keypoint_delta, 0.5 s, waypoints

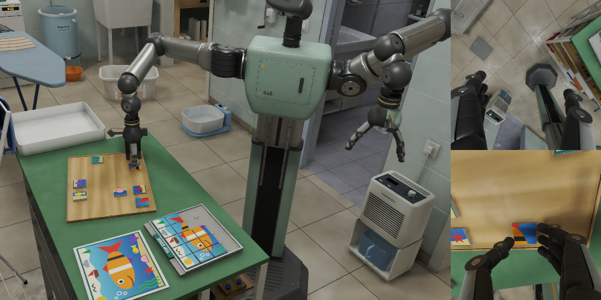R -304 953 1495, 3 99 -11, -24 11 96, 40, tips 0 -29 145, 23 27 147, 0 28 147, -23 28 147. L 491 621 1107, 0 100 0, -98 0 20, 126, tips 0 76 145, 23 -74 147, 0 -74 147, -23 -74 147. Base. Camera 1003, 4 51 86, 100 -7 0

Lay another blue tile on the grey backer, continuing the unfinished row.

R501520501499501496497501505t500500500i500500500m500500500r500499500 L500500500500500499500500499 B500500500
